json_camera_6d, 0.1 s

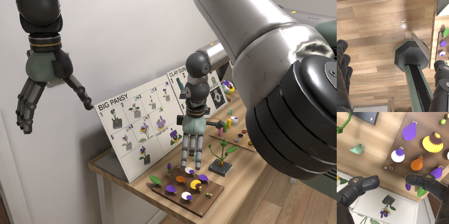R 83 129 952, -2 85 53, -12 52 -84, 35, tips 0 -28 129, 23 98 133, 0 25 130, -23 98 133. L -253 2 623, -3 89 45, 74 -28 61, 126, tips 0 76 145, 23 -74 147, 0 -74 147, -23 -74 147. Base. Camera 667, 3 -89 -45
{"right": {"position": [0.083, 0.129, 0.952], "rotation": [0.992, 0.083, -0.095, -0.125, 0.525, -0.842], "gripper": 0.035, "thumb": [0.000, -0.028, 0.129], "index": [0.023, 0.098, 0.133], "middle": [0.000, 0.025, 0.130], "ring": [-0.023, 0.098, 0.133]}, "left": {"position": [-0.253, 0.002, 0.623], "rotation": [-0.672, -0.349, 0.653, 0.740, -0.284, 0.610], "gripper": 0.126, "thumb": [0.000, 0.076, 0.145], "index": [0.023, -0.074, 0.147], "middle": [0.000, -0.074, 0.147], "ring": [-0.023, -0.074, 0.147]}, "base": [0.000, 0.000, 0.000]}

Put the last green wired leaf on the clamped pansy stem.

{"right": {"position": [0.031, 0.149, 0.938], "rotation": [0.975, 0.180, -0.134, -0.208, 0.501, -0.840], "gripper": 0.035, "thumb": [0.000, -0.028, 0.129], "index": [0.023, 0.102, 0.129], "middle": [0.000, 0.025, 0.130], "ring": [-0.023, 0.102, 0.129]}, "left": {"position": [-0.253, 0.002, 0.622], "rotation": [-0.673, -0.348, 0.653, 0.740, -0.285, 0.610], "gripper": 0.126, "thumb": [0.000, 0.076, 0.145], "index": [0.023, -0.074, 0.147], "middle": [0.000, -0.074, 0.147], "ring": [-0.023, -0.074, 0.147]}, "base": [0.000, 0.000, 0.000]}
